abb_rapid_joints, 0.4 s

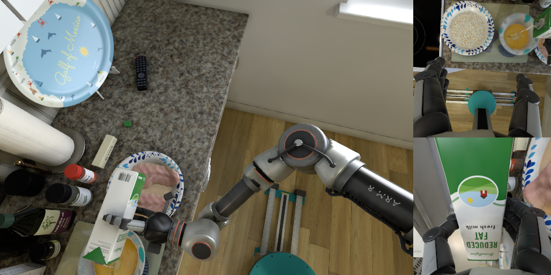R joints 59 40 -101 87 -46 -60 -58, 740 -213 137, 100 4 1, 1 -8 -100, 62, tips 0 -42 145, 23 39 146, 0 38 147, -23 37 147. L joints 118 22 -116 103 -94 65 -7, 562 74 241, 44 0 -90, 0 -100 0, 126, tips 0 76 145, 23 -74 147, 0 -74 147, -23 -74 147. Torso joints 820. Camera 505 -274 712, 11 -35 -93, -96 -27 -2
T_ROB_R: MoveAbsJ [59.5,39.7,-101.3,86.7,-45.6,-59.8,-58.0], vmax, fine, tool0;
T_ROB_R: g_MoveTo 61.8;
T_ROB_R: Set_thumb [0.0,-41.8,144.8];
T_ROB_R: Set_index [23.0,38.7,146.4];
T_ROB_R: Set_middle [0.0,37.6,146.7];
T_ROB_R: Set_ring [-23.0,36.8,146.8];
T_ROB_L: MoveAbsJ [117.8,21.7,-116.4,103.5,-94.5,64.6,-7.4], vmax, fine, tool0;
T_ROB_L: g_MoveTo 126.1;
T_ROB_L: Set_thumb [0.0,75.7,144.9];
T_ROB_L: Set_index [23.0,-74.1,146.5];
T_ROB_L: Set_middle [0.0,-74.1,146.5];
T_ROB_L: Set_ring [-23.0,-74.1,146.5];
Set_torso [820.3];

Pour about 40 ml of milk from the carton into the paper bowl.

T_ROB_R: MoveAbsJ [59.5,39.8,-101.3,86.8,-45.6,-59.8,-58.2], vmax, fine, tool0;
T_ROB_R: g_MoveTo 47.0;
T_ROB_R: Set_thumb [0.0,-29.3,143.2];
T_ROB_R: Set_index [23.0,32.7,145.6];
T_ROB_R: Set_middle [0.0,29.5,145.9];
T_ROB_R: Set_ring [-23.0,27.7,145.7];
T_ROB_L: MoveAbsJ [117.8,21.8,-116.4,103.6,-94.5,64.6,-7.3], vmax, fine, tool0;
